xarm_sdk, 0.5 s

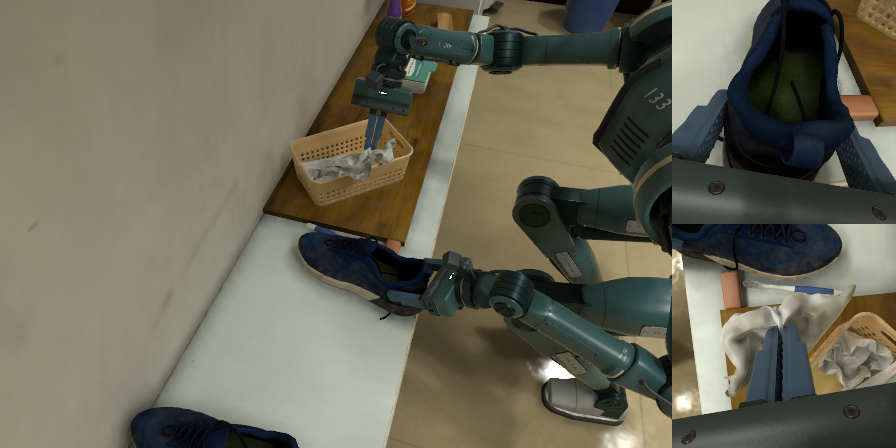R 564 50 206, 7 43 -90, 99 10 12, 2. L 435 242 54, 85 -24 -46, -26 -96 1, 80. Camera 389 842 842, 20 -65 -73, -95 -30 0
right.set_servo_cartesian([563.9, 50.0, 205.9, 172.4, -24.8, 99.2])
right.set_gripper_position(15)
left.set_servo_cartesian([435.0, 242.2, 53.9, 178.9, -62.3, -14.3])
left.set_gripper_position(620)

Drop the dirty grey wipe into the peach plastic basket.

right.set_servo_cartesian([629.1, -45.4, 183.8, 166.8, -24.5, 113.7])
right.set_gripper_position(23)
left.set_servo_cartesian([435.0, 242.2, 53.8, 179.0, -62.3, -14.5])
left.set_gripper_position(544)
